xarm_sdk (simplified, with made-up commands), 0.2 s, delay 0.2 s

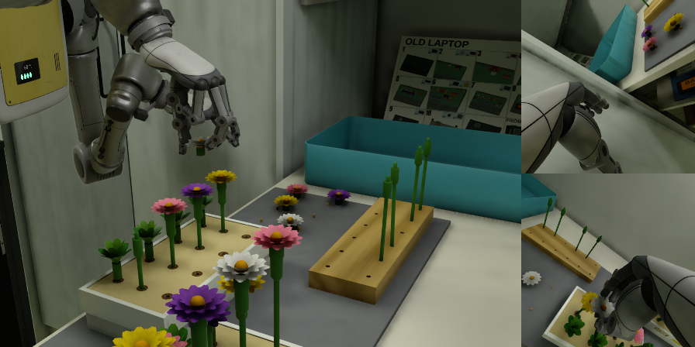R 513 -218 221, 1 0 -100, 95 -31 0, 32, tips 15 26 134, 26 74 136, 7 75 135, -11 45 62. L 396 207 71, 11 37 -92, -95 -24 -21, 104, tips 9 10 133, 25 -112 135, 6 -113 135, -11 -113 131. Base. Camera 769 -1013 459, -19 92 -34, 98 20 -1
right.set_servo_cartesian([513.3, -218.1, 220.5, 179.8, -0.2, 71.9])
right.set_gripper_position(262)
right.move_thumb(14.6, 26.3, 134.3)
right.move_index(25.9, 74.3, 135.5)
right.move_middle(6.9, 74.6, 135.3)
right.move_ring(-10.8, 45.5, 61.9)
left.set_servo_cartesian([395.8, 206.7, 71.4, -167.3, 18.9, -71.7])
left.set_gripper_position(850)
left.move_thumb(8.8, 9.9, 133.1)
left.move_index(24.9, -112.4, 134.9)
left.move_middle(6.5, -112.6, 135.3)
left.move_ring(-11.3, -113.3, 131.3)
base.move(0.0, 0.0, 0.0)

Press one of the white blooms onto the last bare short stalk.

right.set_servo_cartesian([497.5, -316.0, 230.8, 179.9, 0.0, 71.8])
right.set_gripper_position(135)
right.move_thumb(13.6, 34.5, 132.4)
right.move_index(25.5, 70.1, 134.7)
right.move_middle(6.8, 71.3, 134.3)
left.set_servo_cartesian([395.8, 206.5, 71.6, -167.3, 19.0, -71.7])
base.move(-0.1, 0.0, 0.0)
